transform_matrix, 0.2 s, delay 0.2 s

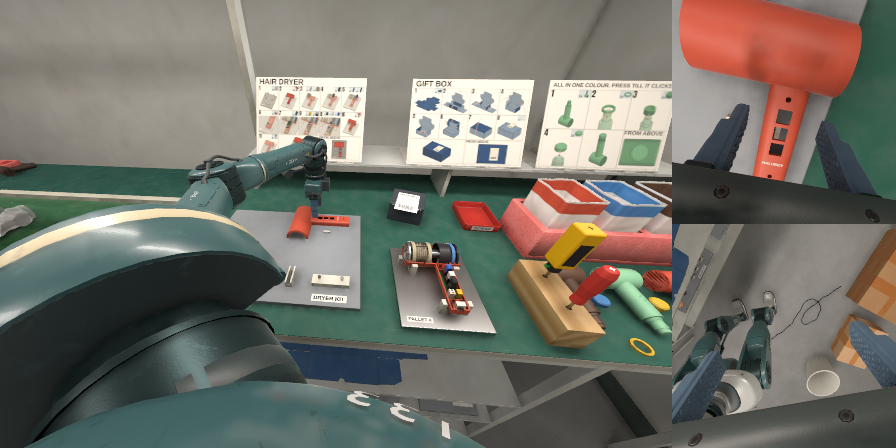R 281 -308 374, 0 0 -100, 0 -100 0, 110. L 474 573 75, -1 0 -100, 75 66 -1, 60. Base. Head 47 39. Camera 88 63 521, 53 57 -63, 73 -68 0
right matrix: 1.000 -0.001 0.000 0.281 -0.001 -1.000 0.000 -0.308 0.000 0.000 -1.000 0.374; gripper: 0.110
left matrix: -0.659 0.752 -0.015 0.474 0.752 0.660 0.003 0.573 0.012 -0.009 -1.000 0.075; gripper: 0.060
base: 0.000 0.000 0.000
head: 0.819 0.681

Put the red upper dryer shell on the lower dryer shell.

left matrix: -0.668 0.745 0.001 0.475 0.745 0.668 0.004 0.574 0.002 0.003 -1.000 0.055
